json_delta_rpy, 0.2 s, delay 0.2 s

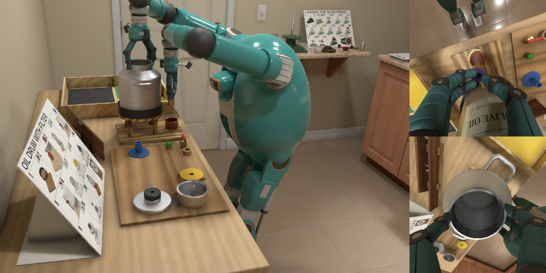R 480 -5 292, 1 0 -100, -82 -57 -1, 87, tips 0 -54 145, 12 51 146, -12 51 146. L 362 -7 168, 1 0 -100, 36 93 0, 7, tips 0 14 145, 12 -9 145, -12 -9 145. Base. Camera 674 1483 683, -27 -87 -42, -96 28 4

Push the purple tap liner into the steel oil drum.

{"right": {"position": {"x": -0.2, "y": 0.0, "z": 0.3}, "grip": 0.57}, "left": {"position": {"x": 0.1, "y": 0.0, "z": 5.3}, "grip": 0.20, "thumb": {"thumb_x": 0.0, "thumb_y": 1.4, "thumb_z": 0.1}, "index": {"index_x": 0.0, "index_y": -2.0, "index_z": 0.5}, "middle": {"middle_x": 0.0, "middle_y": -2.0, "middle_z": 0.5}}}
